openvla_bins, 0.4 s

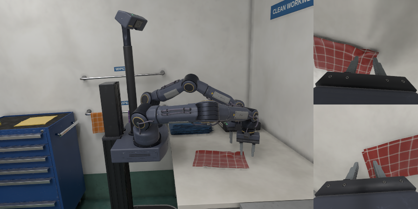R 492 266 1136, 7 96 27, -92 -4 39, 44. L 487 227 1285, 0 99 11, 100 1 -8, 44. Base. Camera 1420, -7 -97 -22

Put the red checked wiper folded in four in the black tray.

125 137 124 134 98 125 102 150 142 109 135 156 133 101 128 128 128
